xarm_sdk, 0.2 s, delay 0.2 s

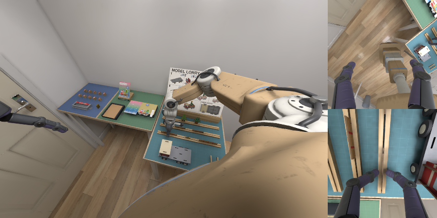R 373 -306 885, 0 0 -100, -64 77 0, 15, tips 0 -16 146, 0 15 147. L 377 162 1306, 0 0 -100, 0 -100 0, 126, tips 0 75 146, 0 -74 147. Base. Head -36 48. Camera 80 -47 1569, 54 -39 -75, -59 -81 0
right.set_servo_cartesian([373.2, -305.8, 884.6, 179.9, 0.1, -140.1])
right.set_gripper_position(99)
right.move_thumb(0.0, -15.9, 146.3)
right.move_index(0.0, 15.4, 146.7)
left.set_servo_cartesian([376.5, 161.7, 1305.9, -180.0, 0.1, 0.0])
left.set_gripper_position(850)
left.move_thumb(0.0, 74.6, 146.0)
left.move_index(0.0, -74.0, 146.6)
base.move(0.0, 0.0, 0.0)
head.move(-35.9, 48.0)

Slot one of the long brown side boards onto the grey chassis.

right.set_servo_cartesian([373.5, -305.8, 882.9, 180.0, 0.2, -140.0])
right.set_gripper_position(26)
right.move_thumb(0.0, -9.9, 146.3)
right.move_index(0.0, 10.4, 146.7)
left.set_servo_cartesian([376.4, 161.7, 1306.0, -180.0, 0.0, 0.0])
